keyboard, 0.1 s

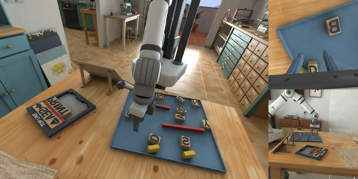R 49 392 318, 0 100 0, 40 0 92, 50. Base. Camera 460, 5 59 80, 100 -8 0

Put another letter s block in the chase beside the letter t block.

> d23 s5 q1
